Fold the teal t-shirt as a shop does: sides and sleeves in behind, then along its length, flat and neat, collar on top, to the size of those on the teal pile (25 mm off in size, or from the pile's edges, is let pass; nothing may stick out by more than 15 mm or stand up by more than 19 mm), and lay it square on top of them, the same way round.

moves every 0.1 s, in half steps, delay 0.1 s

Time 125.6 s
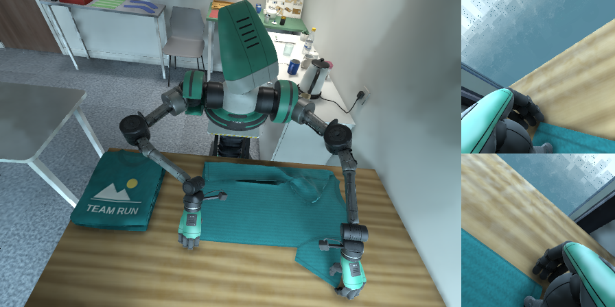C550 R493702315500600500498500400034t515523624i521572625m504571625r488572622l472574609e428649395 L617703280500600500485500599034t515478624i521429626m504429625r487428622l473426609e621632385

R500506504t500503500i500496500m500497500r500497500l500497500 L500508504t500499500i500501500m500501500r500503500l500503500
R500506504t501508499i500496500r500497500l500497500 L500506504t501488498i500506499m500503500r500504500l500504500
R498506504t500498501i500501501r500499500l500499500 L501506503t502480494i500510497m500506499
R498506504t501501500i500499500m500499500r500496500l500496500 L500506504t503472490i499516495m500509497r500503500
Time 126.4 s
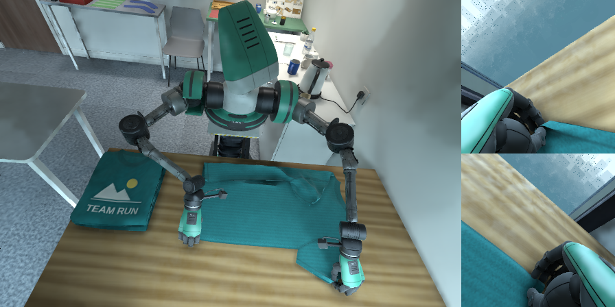C550 R493702317500600500498500400003t517543620i521558623m504563624r488563622l472565609e427649396 L617703282500600500485500599000t516455619i521441623m504440623r487438622l472436609e623630386

R500502504i499490497m500495499r500496500l500496500 L500506506t502487494i499512496m501504499r500504500l500504500
R500504506 L500506506t502488495
R500506506t502513494i500487496m501496499r500497500l501497500 L500508506t502486493i499514495m500504499r500503500l500503500
Rt502514494r500497500l501497500 L500508506
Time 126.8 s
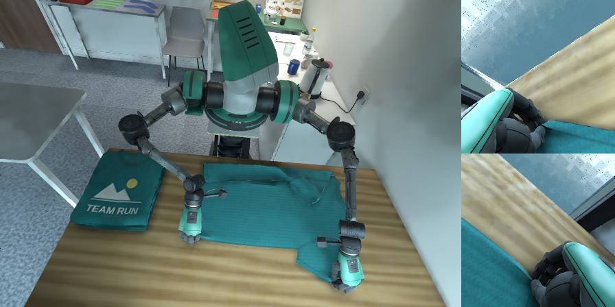C550 R493702318500600500498500400000t516546619i521559624m504558623r488559622l472561609e426649397 L617703282500600500485500599000t516453619i521441624m505442623r487442622l472440609e623629387

R500506506i499486496m500496499 L500508506i500515495m500504499r500502500
R501508507t502514493i499486495m500496499r500497500l500498500 L500508506t502485493m500504499l500501500
R501508507t502515493i499485495m500495499l500498500 L499508508i499515495r500502499l500501500
R500508506m500495499r500498500l500498500 L499510508t502484493i498515495m500505499l500502500
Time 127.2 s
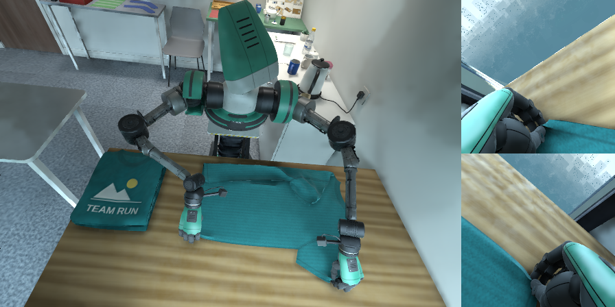C550 R493702319500600499498499400000t516547619i521559625m504557623r488556622l473558610e426649397 L617703283500600499485501599000t516453619i522442624m504443623r487444622l472442609e624628388

R500508506i499484494l500498500 L500510506i498516494r500502500
R500508506t502516492m500495498r500498500l500498500 L501508507t503484492i499517494m501505498l500502500
R500508506i498483494m501495498 L501510507t503483492m501506498r500502500l500502500
Rt501517492 Li500518494
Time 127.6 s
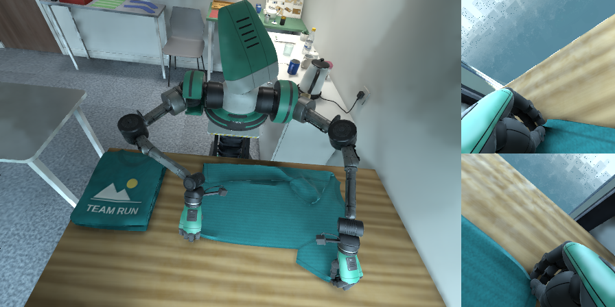C550 R493702319500600499498499400000t517547620i522559625m504555624r488554622l472556610e425649397 L617703284500600499485501599000t515453620i520441625m504444624r487446622l472444609e625628388

R500506504r500499500l500499500 Lt503482491i500518493
Ri499483493m500494498r500499500 L500508504i499519493m500507497r500502500l501501500
R499508502t502518491i499482493r500498500l500498500 Lt502481490
Ll500501500
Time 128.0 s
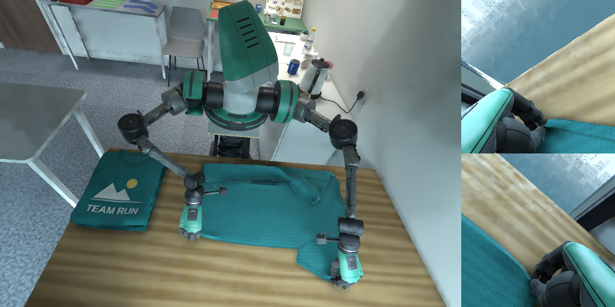C550 R493702320500600499498499400000t517548620i521559626m504555624r488553622l472555610e425649397 L617703284500600499485501599000t516453621i521442626m504445624r487448622l472446609e625627388

Ri499481493 Ll500501500
Rm501493497
hold
Rt502519490l500499500
Rr500499500
hold
R502504501 L504498502
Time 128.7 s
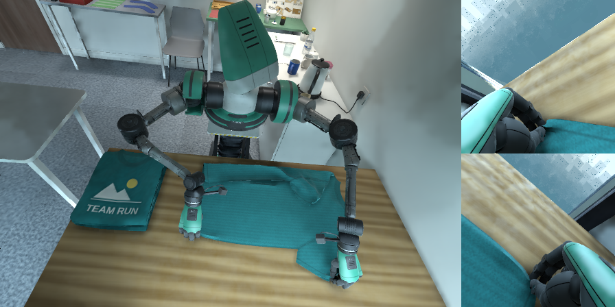C550 R493702320500600499498499400000t517547621i522558626m505555624r488551622l472552610e425649397 L616703284500600499485501599000t515453621i519442626m503445624r487449622l472447609e625627388

R501498503 L504484502500500500500
R501492503501498503500 L502468501498502499500
R498484504497498501500 L500456504
R500480504 L500450511498504499500
